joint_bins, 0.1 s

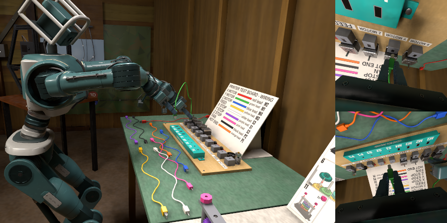R joints 103 38 -104 115 51 -73 86, 543 -127 168, 71 -1 -71, 0 100 -1, 13. L joints 98 11 -121 67 62 -45 77, 697 73 84, 70 0 -71, 1 100 1, 13. Torso joints 335. Base. Camera 209 -1224 467, 26 93 -25, 97 -26 3

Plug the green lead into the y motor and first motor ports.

128 128 128 128 128 128 128 0 126 130 128 129 126 132 129 0 128 128 128 128
